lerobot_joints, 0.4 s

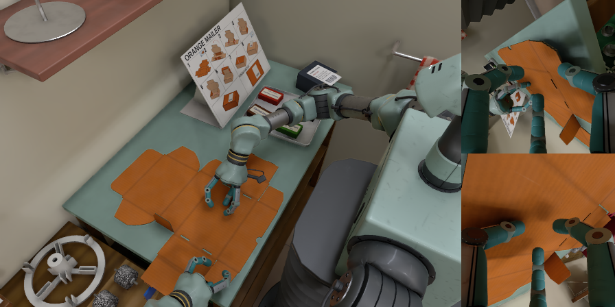R joints 51 32 -70 104 -129 76 132, 447 -14 29, 2 55 -83, 1 83 55, 42, tips 0 -27 145, 26 15 147, -26 15 147. L joints 13 54 -28 114 -104 80 93, 350 182 54, -3 -78 -63, 2 63 -78, 47, tips 0 37 147, 25 -14 146, -25 -14 146. Torso joints 407. Base. Camera 137 451 933, 33 -55 -76, -86 -51 -1
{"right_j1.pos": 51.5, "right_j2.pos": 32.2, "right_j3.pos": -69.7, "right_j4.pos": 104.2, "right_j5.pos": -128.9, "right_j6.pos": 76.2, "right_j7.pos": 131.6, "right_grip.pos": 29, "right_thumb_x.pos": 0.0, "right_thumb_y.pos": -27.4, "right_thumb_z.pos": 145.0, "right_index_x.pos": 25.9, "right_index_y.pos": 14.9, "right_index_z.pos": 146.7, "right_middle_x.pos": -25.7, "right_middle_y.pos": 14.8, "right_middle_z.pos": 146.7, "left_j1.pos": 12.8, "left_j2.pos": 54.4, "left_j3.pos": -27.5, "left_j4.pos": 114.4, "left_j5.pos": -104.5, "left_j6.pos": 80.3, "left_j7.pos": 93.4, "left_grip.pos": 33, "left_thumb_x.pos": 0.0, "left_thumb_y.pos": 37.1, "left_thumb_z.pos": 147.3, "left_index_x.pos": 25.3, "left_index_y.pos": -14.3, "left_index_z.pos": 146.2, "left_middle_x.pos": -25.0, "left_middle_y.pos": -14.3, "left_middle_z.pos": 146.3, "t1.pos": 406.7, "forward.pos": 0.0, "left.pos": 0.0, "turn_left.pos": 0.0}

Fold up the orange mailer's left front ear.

{"right_j1.pos": 50.0, "right_j2.pos": 31.8, "right_j3.pos": -69.7, "right_j4.pos": 102.8, "right_j5.pos": -128.4, "right_j6.pos": 74.7, "right_j7.pos": 130.5, "right_grip.pos": 42, "right_thumb_x.pos": 0.0, "right_thumb_y.pos": -51.9, "right_thumb_z.pos": 150.1, "right_index_x.pos": 26.1, "right_index_y.pos": 14.8, "right_index_z.pos": 147.0, "right_middle_x.pos": -25.9, "right_middle_y.pos": 14.8, "right_middle_z.pos": 147.0, "left_j1.pos": 18.9, "left_j2.pos": 48.8, "left_j3.pos": -30.5, "left_j4.pos": 122.3, "left_j5.pos": -111.6, "left_j6.pos": 82.0, "left_j7.pos": 107.5, "left_grip.pos": 28, "left_thumb_x.pos": 0.0, "left_thumb_y.pos": 25.4, "left_thumb_z.pos": 146.1, "left_index_x.pos": 25.6, "left_index_y.pos": -14.4, "left_index_z.pos": 146.3, "left_middle_x.pos": -25.3, "left_middle_y.pos": -14.4, "left_middle_z.pos": 146.3, "t1.pos": 406.1, "forward.pos": 0.1, "left.pos": -0.2, "turn_left.pos": 0.0}
